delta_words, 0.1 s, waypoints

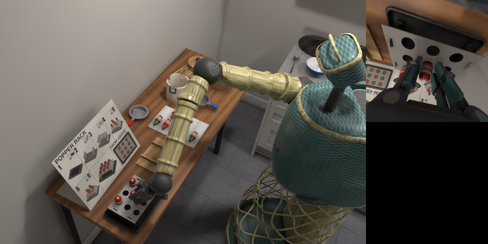R -108 1366 804, -43 86 25, -50 0 -87, 32. Base. Camera 1464, 5 74 67, 100 -6 0

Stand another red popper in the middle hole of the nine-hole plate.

R right 1 down 4 tipaway 0 open 6 B500500501
